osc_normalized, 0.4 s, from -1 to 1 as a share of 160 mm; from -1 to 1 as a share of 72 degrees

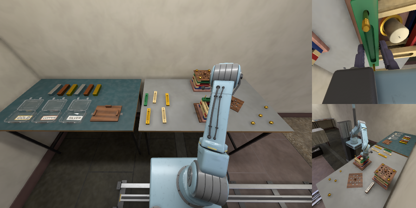R 615 -266 114, 0 0 -100, -100 0 0, 33. Base. Camera 18 184 713, 66 0 -75, 0 -100 0

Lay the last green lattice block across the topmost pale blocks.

[0.006, 0.024, 0.222, 0.000, 0.000, 0.007, 0.08, 0.000, 0.000, 0.000]
